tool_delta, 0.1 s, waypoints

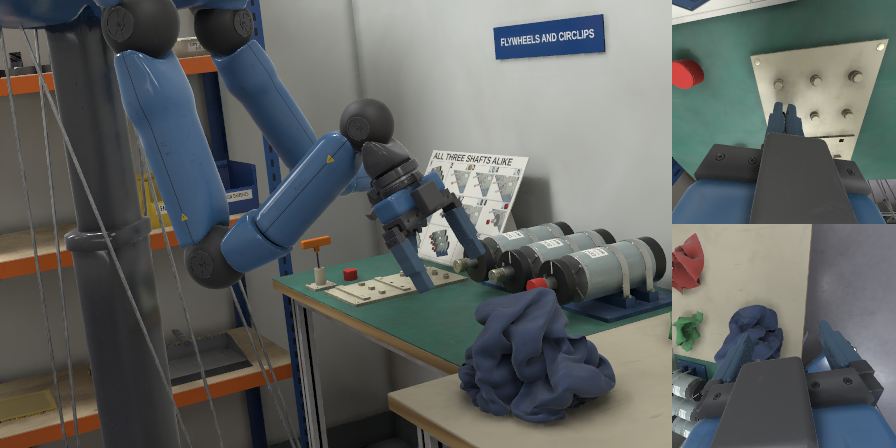R 122 302 1239, 41 90 -16, -76 24 -60, 94. L 130 516 2222, 2 100 3, 15 2 -99, 6. Camera 562, -2 18 98, 99 11 0

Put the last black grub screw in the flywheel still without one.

R500501500500499500500 L516521469506507529494
